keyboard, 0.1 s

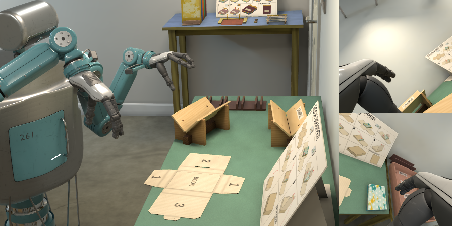R -193 500 1282, 0 100 0, 70 0 -71, 96, tips 15 -12 123, 21 106 124, 4 106 125. L 5 574 1900, 61 64 -47, -56 76 33, 96, tips 15 12 123, 21 -106 124, 4 -106 126. Base. Camera 777, -2 35 94, 100 6 0

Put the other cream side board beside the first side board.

esc
